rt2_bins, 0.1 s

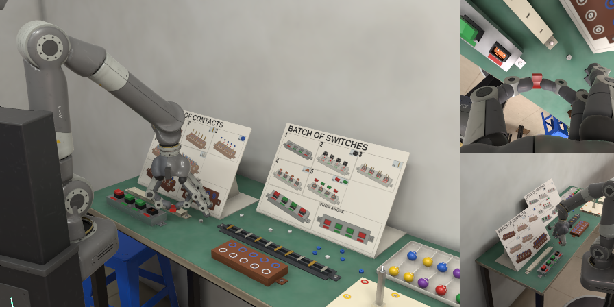R 320 -177 65, 1 -2 -100, 34 -94 2, 12, tips 0 -19 157, 30 103 173, 0 15 160, -30 101 174. Base. Camera -922 -872 760, 87 36 -35, 38 -93 -1

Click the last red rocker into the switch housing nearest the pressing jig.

0 130 138 129 128 128 156 255 128 128 128 128 127 129 128 128 128 128 128 128 128 128 128
